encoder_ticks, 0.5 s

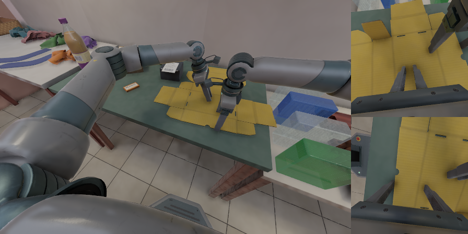R joints 97 25 -96 110 93 -85 -6, 543 -59 15, 3 0 -100, 100 1 3, 103. L joints 89 24 -89 82 103 -69 -35, 686 2 18, 1 -43 -90, -100 0 -1, 25. Torso joints 586. Base. Head 17 49. Camera 126 23 464, 62 19 -76, 30 -96 0
3147,2332,958,3300,3102,1082,1985,103,3059,2316,1036,2976,3215,1267,1655,25,586,0,0,2048,2244,2608

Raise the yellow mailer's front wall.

3175,2330,980,3274,3128,1058,1964,102,3048,2311,1028,2972,3209,1272,1654,25,585,0,0,2048,2244,2608
